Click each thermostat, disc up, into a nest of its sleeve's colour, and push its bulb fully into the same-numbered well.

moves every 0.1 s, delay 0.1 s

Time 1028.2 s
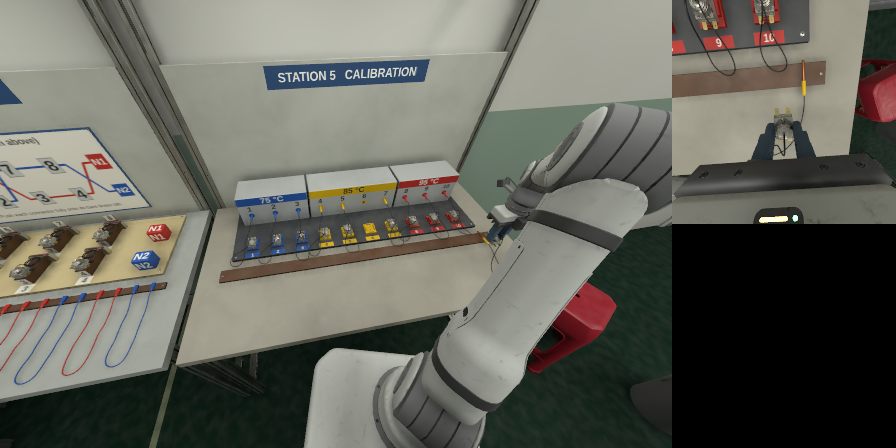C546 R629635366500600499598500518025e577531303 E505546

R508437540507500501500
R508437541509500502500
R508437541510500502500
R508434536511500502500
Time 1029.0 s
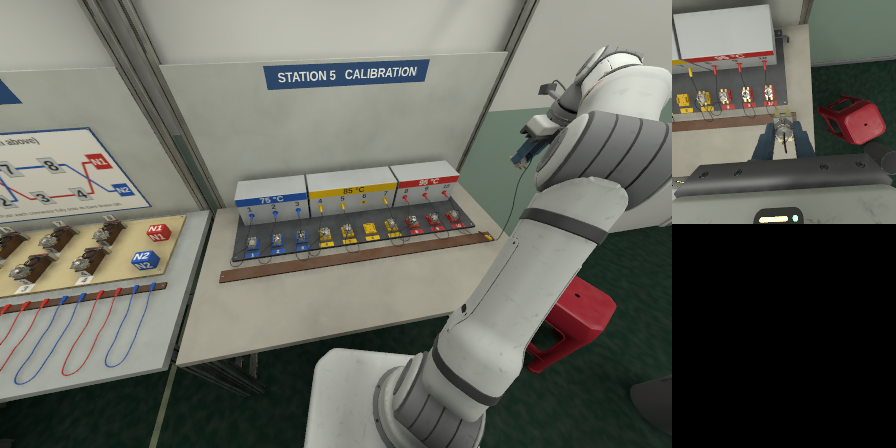C546 R634582394496597522598500518025e579535308 E505546

R485440505505500501500
R475455505
R468469506
R465485504
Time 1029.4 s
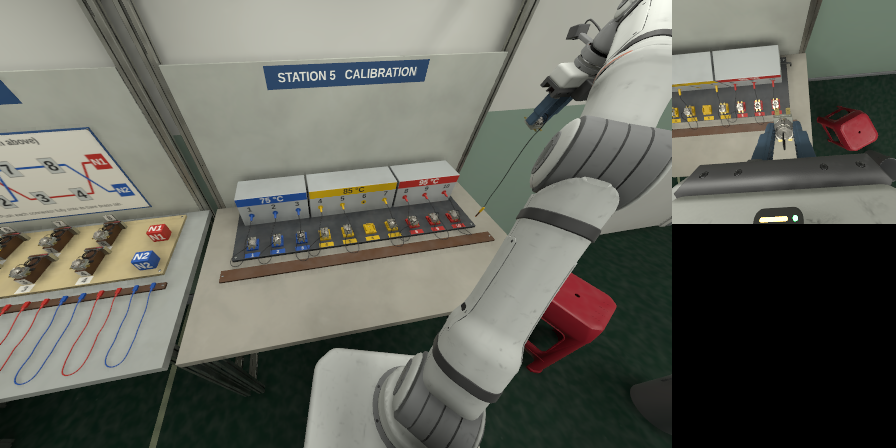C546 R629558397495595529598500518025e580537311 E505546

R463495501499500500500
R458500493497500500500
R451501486495500499500
R442501480492500499500
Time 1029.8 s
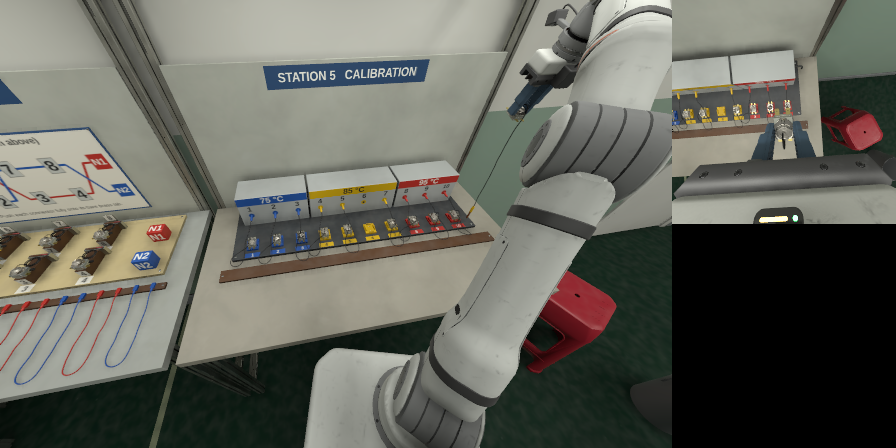C546 R614554397495596528598500518025e571531307 E505546

R436501475491500498500
R433502476489500498500
R431502478489500499500
R431501482489500499500
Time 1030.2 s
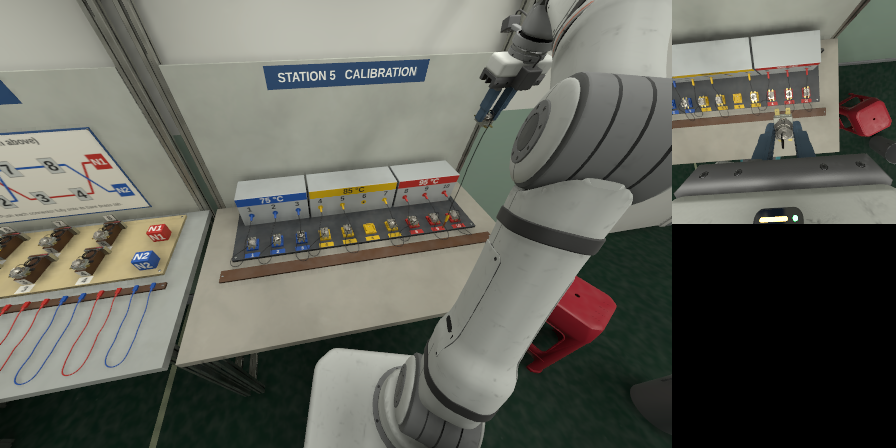C546 R586555388498599514598499518025e554521294 E505546

R432501485490500499500
R437501487492500499500
R445501489494500500500
R455500491496500500500
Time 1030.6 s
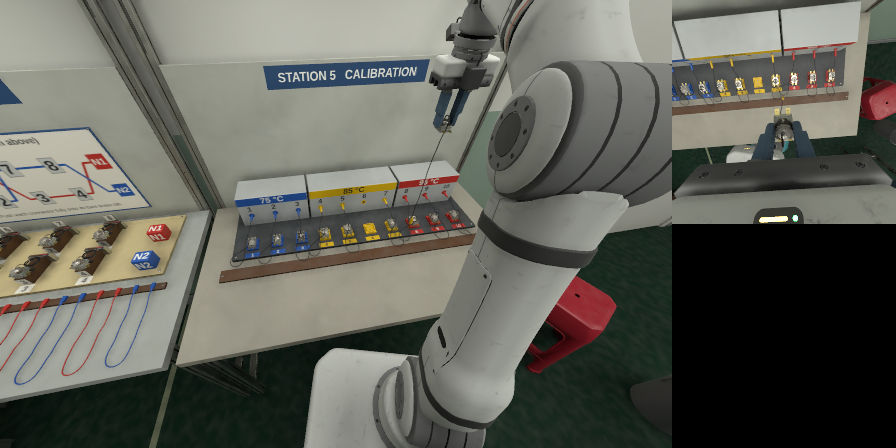C546 R560555382500600502598499518025e546519290 E505546

R461501491
R466506483
R470512473
R478524465
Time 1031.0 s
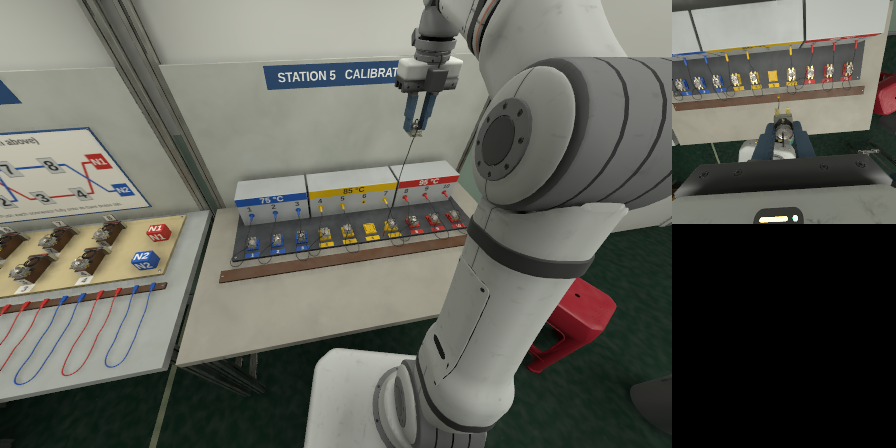C546 R546556378501600499598499518025e543518286 E505546

R486538463
R495553467
R501561474
R502565487
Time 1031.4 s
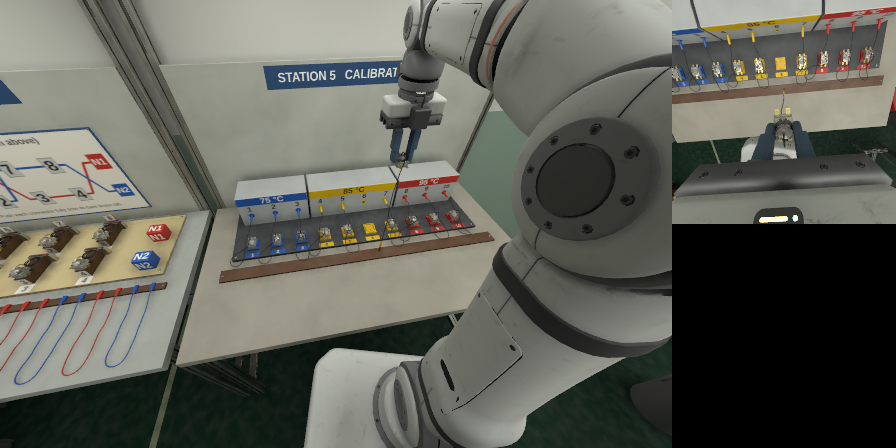C546 R539571364501600500598500518025e542515271 E505546

R501563500
R497560518
R494558532
R492558542
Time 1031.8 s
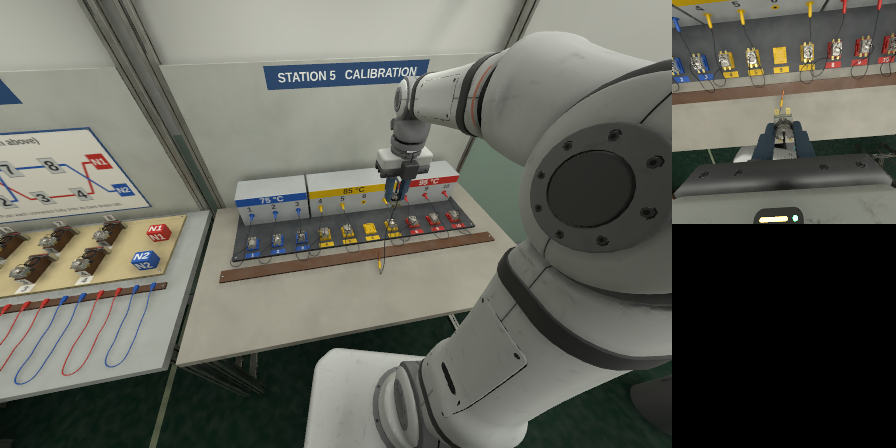C546 R540596363500600499598500518025e542515273 E505546

R492557544
R492554543
R493551540
R494545531
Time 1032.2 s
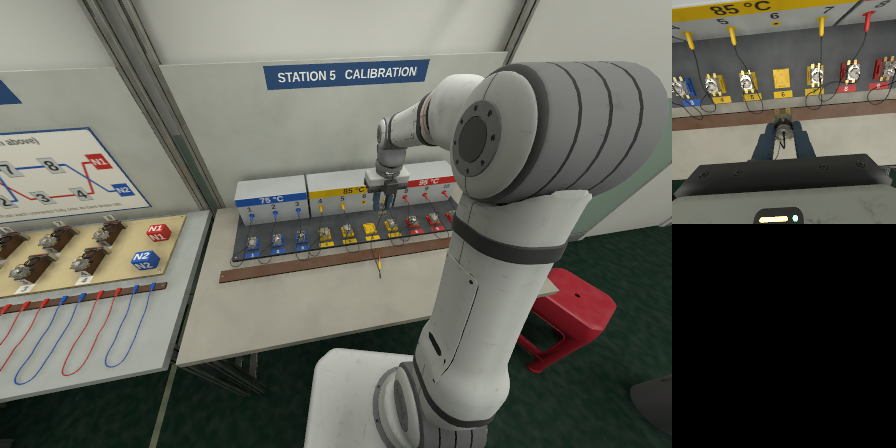C546 R536619379500600499598500518025e540521295 E505546

R496538523
R497533516
R498533512
R499530507
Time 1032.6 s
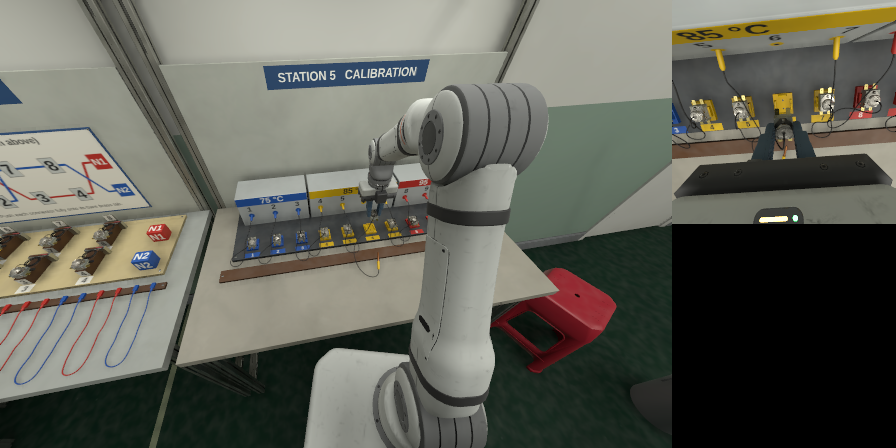C546 R534638390500600499598500518025e539529313 E505546

R500524504
R500513501
hold
R500500500
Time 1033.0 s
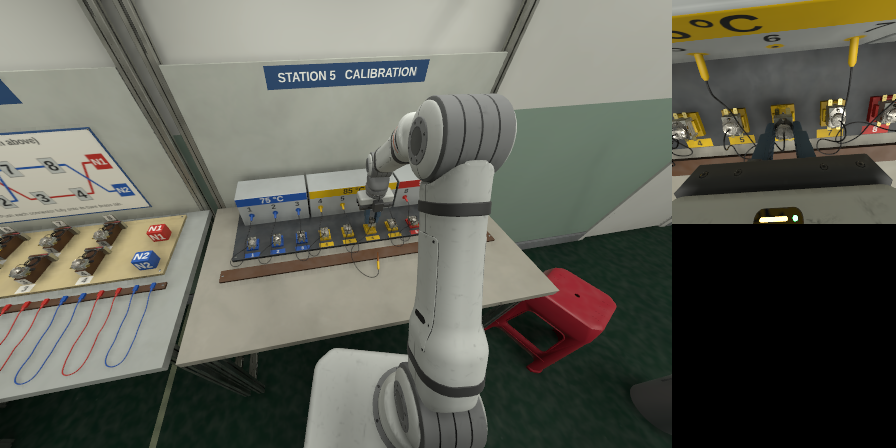C546 R534646391500600499598500518025e539532316 E505546

hold
hold
R500504500
R499509499
